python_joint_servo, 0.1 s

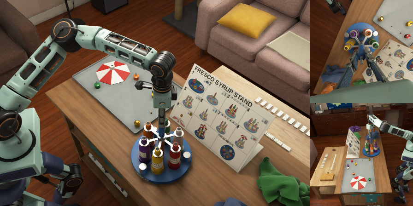R joints -39 64 -85 85 63 87 151, 575 -47 271, 0 0 -100, 27 96 0, 24. Torso joints 363. Base. Camera 376 -715 1184, 16 63 -76, 97 -26 -1
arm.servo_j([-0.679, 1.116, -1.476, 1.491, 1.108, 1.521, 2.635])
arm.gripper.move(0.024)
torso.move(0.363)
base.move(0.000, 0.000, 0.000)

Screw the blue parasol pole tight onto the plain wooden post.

arm.servo_j([-0.684, 1.120, -1.477, 1.493, 1.105, 1.516, 2.638])
arm.gripper.move(0.037)
